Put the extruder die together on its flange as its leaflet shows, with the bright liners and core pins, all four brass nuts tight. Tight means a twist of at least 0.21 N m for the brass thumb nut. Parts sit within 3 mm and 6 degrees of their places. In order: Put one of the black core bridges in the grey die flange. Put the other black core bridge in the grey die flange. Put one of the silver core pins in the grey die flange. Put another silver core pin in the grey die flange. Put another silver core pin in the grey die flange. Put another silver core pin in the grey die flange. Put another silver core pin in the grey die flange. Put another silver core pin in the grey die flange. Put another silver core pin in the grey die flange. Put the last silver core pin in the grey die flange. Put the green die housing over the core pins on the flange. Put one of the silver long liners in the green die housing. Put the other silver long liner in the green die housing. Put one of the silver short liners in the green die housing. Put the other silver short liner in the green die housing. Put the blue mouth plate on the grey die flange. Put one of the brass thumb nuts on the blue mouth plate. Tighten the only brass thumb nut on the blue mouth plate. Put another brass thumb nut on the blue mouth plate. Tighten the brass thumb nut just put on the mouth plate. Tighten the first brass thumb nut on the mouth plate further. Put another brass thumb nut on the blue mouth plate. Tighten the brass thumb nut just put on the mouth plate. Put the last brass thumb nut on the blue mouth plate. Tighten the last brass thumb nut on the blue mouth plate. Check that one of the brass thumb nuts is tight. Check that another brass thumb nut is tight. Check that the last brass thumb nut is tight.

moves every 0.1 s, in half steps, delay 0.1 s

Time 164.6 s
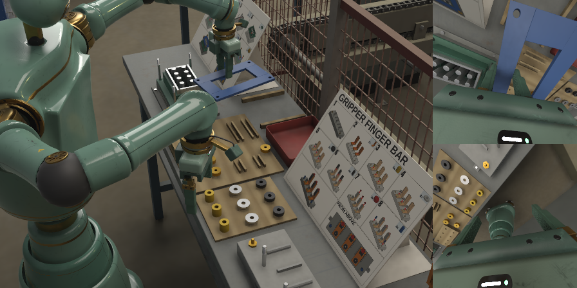C537 R488710476500600500474500403110e434657427 L503728630499600500550501413035e442672670

L491496504
L497496499
hold
hold
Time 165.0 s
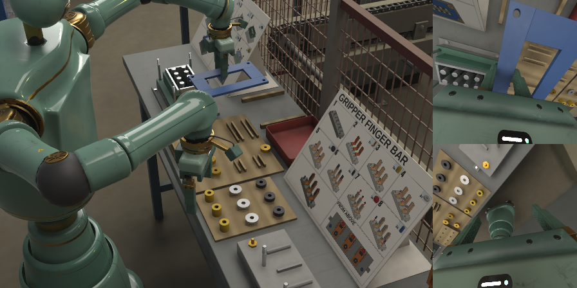C537 R488710476500600500474500403110e434657427 L501728631500600501538501407035e440673672

L497496499497500499500
L497496499497504499500
L491496504497516499500
L482496509500530500500
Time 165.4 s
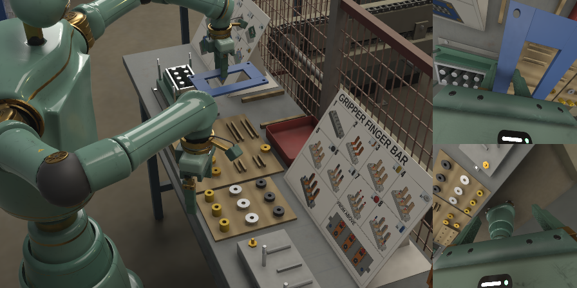C537 R488710476500600500474500403110e434657427 L500728631500600500537500407035e440673672

L477496511500536500500
L477496511499538498500
L479496513497536499500
L482498514498536501500
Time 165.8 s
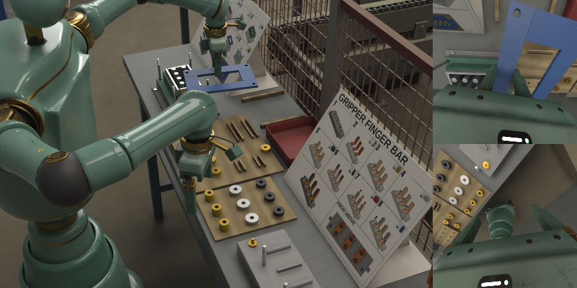C537 R488710476500600500474500403110e434657427 L496728633500600500512500401035e436674674

L480498514500538500500
L480496514500538500500
L481496516500538500500
L481498516499538498500
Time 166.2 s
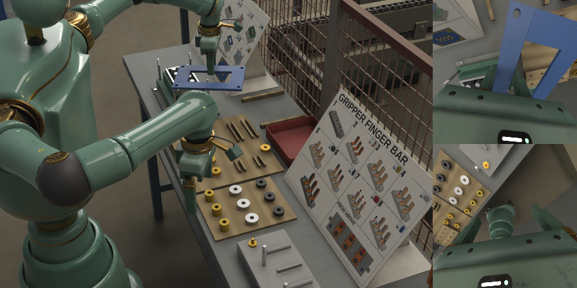C537 R488710476500600500474500403110e434657427 L492728637500600500484500401035e432675677

L481498518497536499500
L481498518498536501500
L484496519500536500500
L484496519500538500500
